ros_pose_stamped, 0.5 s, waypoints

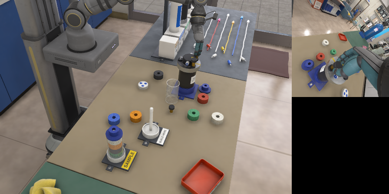R 630 31 201, -1 0 -100, 26 -97 0, 21, tips 13 22 104, 18 56 105, 3 55 105. Base. Camera 777 -1001 830, -26 70 -66, 93 36 1
pose: {position: {x: 0.6303, y: 0.0310, z: 0.2012}, orientation: {x: 0.991, y: 0.132, z: -0.003, w: 0.001}}
gripper: {position: 0.0210}
thumb: {thumb_x: 0.0126, thumb_y: 0.0218, thumb_z: 0.1041}
index: {index_x: 0.0176, index_y: 0.0561, index_z: 0.1053}
middle: {middle_x: 0.0035, middle_y: 0.0546, middle_z: 0.1055}
base: {forward: 0.0000, left: 0.0000, turn_left: 0.000}

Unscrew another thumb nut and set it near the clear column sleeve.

pose: {position: {x: 0.6299, y: 0.0313, z: 0.2011}, orientation: {x: 0.919, y: 0.394, z: 0.000, w: -0.003}}
gripper: {position: 0.0028}
thumb: {thumb_x: 0.0138, thumb_y: 0.0327, thumb_z: 0.1018}
index: {index_x: 0.0176, index_y: 0.0481, index_z: 0.1035}
middle: {middle_x: 0.0034, middle_y: 0.0505, middle_z: 0.1045}
